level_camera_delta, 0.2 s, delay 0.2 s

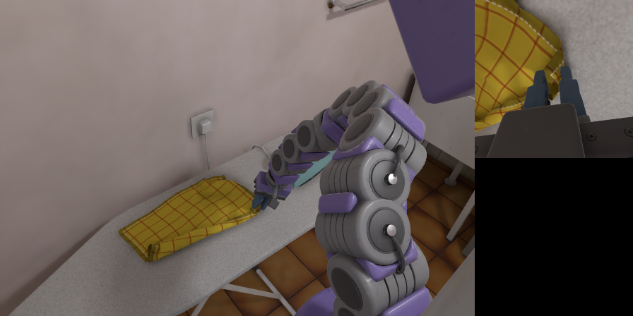R 80 871 724, -32 94 11, 95 32 1, 17. Base. Camera 1782, 1 68 73, 100 -1 0

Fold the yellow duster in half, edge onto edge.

R493417477499492496505 B500500500
